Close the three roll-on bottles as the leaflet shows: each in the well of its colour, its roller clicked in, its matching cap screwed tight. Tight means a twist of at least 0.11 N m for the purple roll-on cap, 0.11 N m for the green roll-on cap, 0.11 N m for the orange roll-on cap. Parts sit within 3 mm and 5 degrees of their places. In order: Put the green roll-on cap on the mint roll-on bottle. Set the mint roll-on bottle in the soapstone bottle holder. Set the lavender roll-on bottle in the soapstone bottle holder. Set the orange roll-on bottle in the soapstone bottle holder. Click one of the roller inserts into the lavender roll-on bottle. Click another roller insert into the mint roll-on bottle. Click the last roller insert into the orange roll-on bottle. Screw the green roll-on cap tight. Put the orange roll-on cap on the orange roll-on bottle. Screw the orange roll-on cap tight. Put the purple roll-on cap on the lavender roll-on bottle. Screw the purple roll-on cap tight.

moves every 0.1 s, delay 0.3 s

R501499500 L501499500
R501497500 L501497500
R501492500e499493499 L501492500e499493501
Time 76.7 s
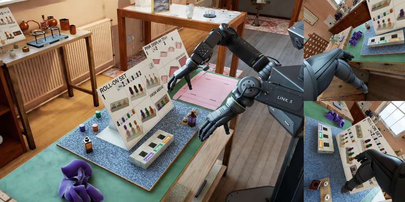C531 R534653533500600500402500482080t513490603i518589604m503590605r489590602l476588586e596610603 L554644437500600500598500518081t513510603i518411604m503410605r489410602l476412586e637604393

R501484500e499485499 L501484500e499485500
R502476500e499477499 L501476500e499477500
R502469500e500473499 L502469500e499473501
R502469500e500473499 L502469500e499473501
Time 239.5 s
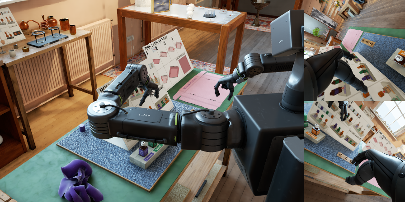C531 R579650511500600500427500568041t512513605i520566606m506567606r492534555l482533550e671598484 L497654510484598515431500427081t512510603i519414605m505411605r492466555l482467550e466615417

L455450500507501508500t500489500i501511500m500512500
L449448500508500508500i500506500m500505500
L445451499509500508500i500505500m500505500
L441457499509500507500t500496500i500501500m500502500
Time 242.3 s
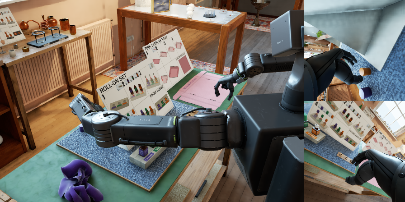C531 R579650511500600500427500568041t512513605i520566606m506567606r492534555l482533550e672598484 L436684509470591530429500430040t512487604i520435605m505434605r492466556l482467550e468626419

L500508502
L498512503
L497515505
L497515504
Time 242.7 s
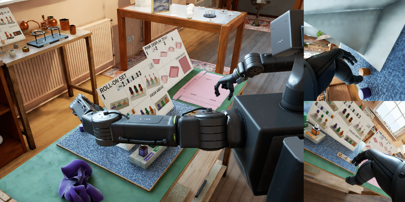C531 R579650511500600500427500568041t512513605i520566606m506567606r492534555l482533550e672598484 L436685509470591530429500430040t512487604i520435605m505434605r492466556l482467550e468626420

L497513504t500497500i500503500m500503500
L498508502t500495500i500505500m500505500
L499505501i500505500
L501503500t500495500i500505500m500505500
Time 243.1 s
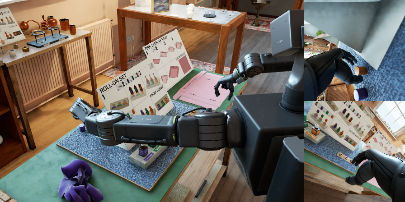C531 R579650511500600500427500568041t512512605i520566606m506567606r492534555l482533550e672598484 L435690511471591530429500430040t512487604i520435605m505434605r492466556l482467550e470629425

Lt500496500i500505500m500505500
Lt500496500i500505500m500505500
L501499499t500496500i500506500m500505500
Lt500496500i500506500m500505500
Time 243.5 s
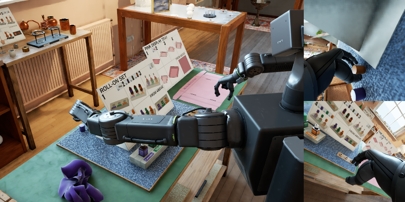C531 R579650511500600500427500568041t512512605i520566606m506567606r492534555l482533550e672598484 L434693512471591530429500430029t513482604i520441605m505440605r492466556l482467550e472631428

Lt500501500i500504500m500505500
Lt500495499i499502499m500501499l500500499
Lt501489497i499504498m500503498r500500497l501500498
Lt502483496i499505498m500504498
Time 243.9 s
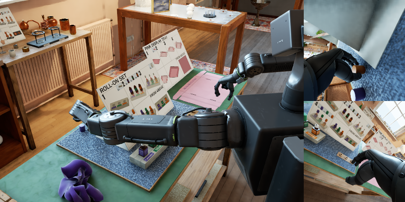C531 R579650511500600500427500568041t512512605i520566606m506567606r492534555l482533550e672598484 L434693512471591530429500430021t512479605i520446606m505445606r492466556l482467550e472631428

L501497499m500505498l501500498
L501493497i499507498m500507498r500500498l501500498
L501487493i499508498r500500498
L499479481500497500500r500500498l500500498
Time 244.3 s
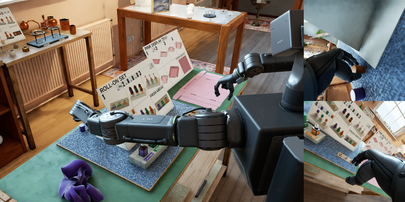C531 R579650511500600500427500568041t512512605i520566606m506567606r492534555l482533550e672598484 L434693512471591530429500430019t513478604i520446605m505445605r492466553l482467549e472631428

L496472468501495500500r500500498l500500498
L494468453501493500500
L492467444501492499500t501486496m499507497r500500498l500500498
L494466439501491499500
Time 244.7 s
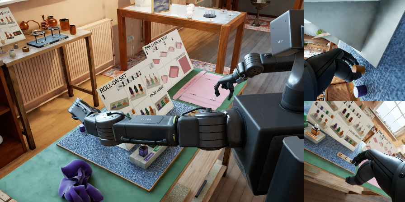C531 R579650511500600500427500568041t512512605i520566606m506567606r492534555l482533550e672598484 L433688509470591529430500429019t513477604i520446605m506445605r492466551l483467546e470629424

L499466439501491498500
L511465442502491498500r500499498l500499499e504460437
L524464447502491498500
L538464455503491498500
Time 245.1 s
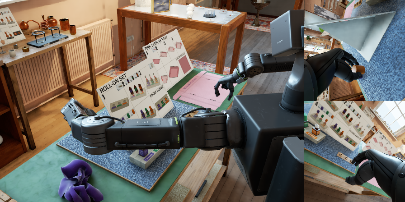C531 R579650511500600500427500568041t512512605i520566606m506567606r492534555l482533550e672598484 L431677490467590528438501422019t513477604i520447605m505446605r492466549l482467544e464618402

L548465465503493497500
L557468481504496496500
L562473496504499495500t500486496r499499499l500499499
L564479510504502495500
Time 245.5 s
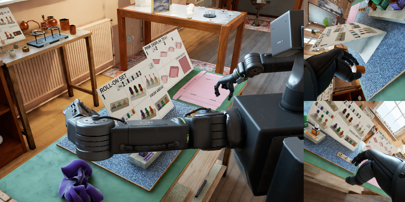C531 R579650511500600500427500568041t512513605i520566606m506567606r492534555l482533550e672598484 L439665472465590527447504415019t513477604i520447605m505446605r492465548l482466543e468603380

L564484520503504496500
L564490525502506496500e500474526
L563495527501507497500e500470539
L556499524501507498500e504466545
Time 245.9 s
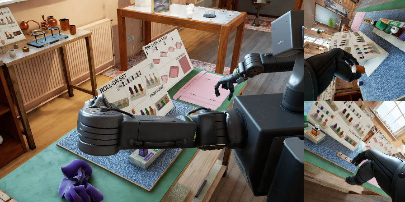C531 R579650511500600500427500568041t512512605i520566606m506567606r492534555l482533550e671598484 L460656471468590530449510415019t512477604i520447605m505446605r491465547l482465543e473591371

L548502519500507500500e515453556
L545504516499507500500e530440570
L551509516498508501500e543440586
L561515517496510502500e547456589
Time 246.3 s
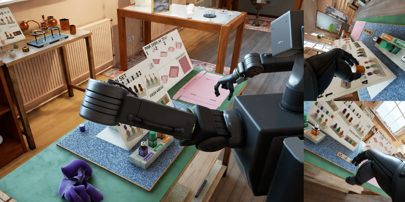C531 R579650511500600500427500568041t512512605i520566606m506567606r492534555l482533550e671598484 L480654481472590533443512419019t512477604i520447605m505446605r491464547l482465543e474580383

L562520516495509504500e542477580
L555523512495508506500e528496562
L541522506496506505500e512507542
L526519502498504503500e501511526
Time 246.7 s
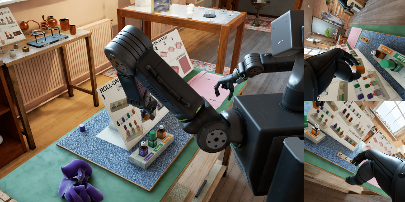C531 R580650511500600500427500568041t512512605i520566606m506567606r492534555l482533550e671598484 L498658487473591532435508424019t512477604i520447605m505446605r491464547l482465543e487559410

L512512500
L505506499500501500500t501487497m500506498r500499500
Lt501491498i499505499m500504499
hold
